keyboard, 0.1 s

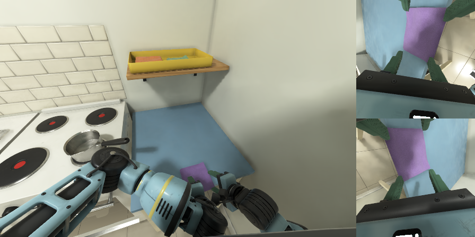R 153 546 222, -32 71 63, -21 -70 69, 63. L 59 546 195, -9 72 69, 19 69 -70, 62. Base. Head -3 40. Camera 1407, 0 64 76, 100 0 0

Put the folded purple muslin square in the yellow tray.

R> d1 f4 s6 i1 L> d2 f5 s5 i1
